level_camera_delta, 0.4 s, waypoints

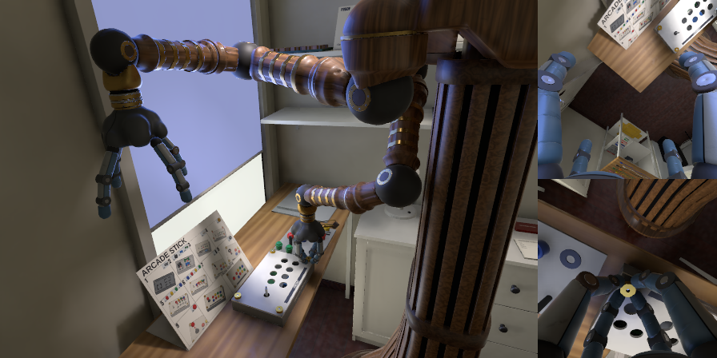R 104 802 1044, 0 100 0, -70 0 -72, 20, tips 0 -19 180, 21 0 180, 0 20 180, -19 0 180. L -290 272 635, 0 100 0, 47 0 88, 195, tips 0 110 179, 110 0 179, 0 -110 179, -110 0 179. Base. Camera 1722, -3 39 92, 100 7 0

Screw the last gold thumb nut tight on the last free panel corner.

R500501499500556500484t500506496i489499494m500489494r509500494 L499500500500500500500 B500500500
